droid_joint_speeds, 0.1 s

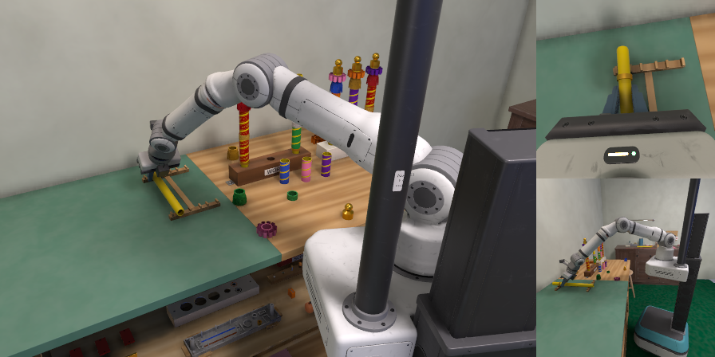R joints -47 68 62 -40 21 -119, 648 558 823, 53 23 -82, 36 -93 -3, 21. Torso joints 531. Base. Camera -639 410 1547, 85 -13 -50, -14 -99 1

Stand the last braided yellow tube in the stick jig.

[0.08, -0.36, 0.56, 0.18, -0.38, 0.87, 0.86, 0.000, 0.000, 0.000, 0.00]
